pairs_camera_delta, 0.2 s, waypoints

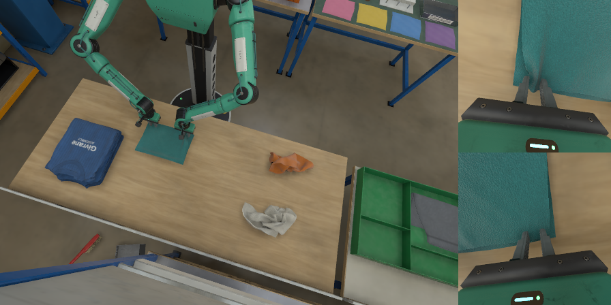R -464 -173 1437, -8 38 92, -96 -29 4, 22. L -260 -111 1429, -8 38 92, -96 -28 4, 22. Base. Camera 2123, 8 -37 -93

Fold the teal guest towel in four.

R: position x=-5 y=-1 z=+1 rotation rx=+0.0 ry=-0.1 rz=+0.0 grip=+9 | L: position x=+5 y=+1 z=+0 rotation rx=+0.1 ry=+0.0 rz=+0.0 grip=+9 | base forward=+0 left=+0 turn_left=+0.0
